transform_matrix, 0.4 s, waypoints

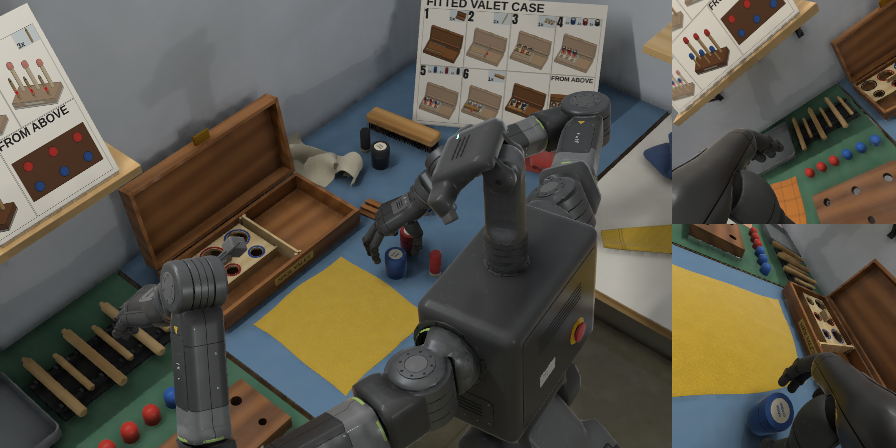R 356 -191 58, 0 0 -100, 73 68 0, 62, tips 15 8 124, 24 85 126, 6 85 126, -10 40 66, -21 40 59. L 380 387 357, 0 0 -100, -100 0 0, 96, tips 15 12 123, 21 -106 124, 4 -106 125, -13 -107 122, -28 -104 102. Base. Camera -424 986 1496, 45 -57 -69, -81 -58 -5
right matrix: -0.680 0.733 0.002 0.356 0.733 0.680 -0.001 -0.191 -0.002 0.001 -1.000 0.058; gripper: 0.062; thumb: 0.015 0.008 0.124; index: 0.024 0.085 0.126; middle: 0.006 0.085 0.126; ring: -0.010 0.040 0.066; little: -0.021 0.040 0.059
left matrix: 0.001 -1.000 -0.001 0.380 -1.000 -0.001 -0.002 0.387 0.002 0.001 -1.000 0.357; gripper: 0.096; thumb: 0.015 0.012 0.123; index: 0.021 -0.106 0.124; middle: 0.004 -0.106 0.125; ring: -0.013 -0.107 0.122; little: -0.028 -0.104 0.102
base: 0.000 0.000 0.000

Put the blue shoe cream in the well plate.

right matrix: -0.680 0.733 0.004 0.356 0.733 0.680 -0.001 -0.191 -0.003 0.002 -1.000 0.052; gripper: 0.060; thumb: 0.015 0.011 0.124; index: 0.024 0.083 0.126; middle: 0.006 0.083 0.126
left matrix: 0.001 -1.000 -0.001 0.379 -1.000 -0.001 -0.001 0.387 0.001 0.001 -1.000 0.357
base: 0.000 0.000 0.001
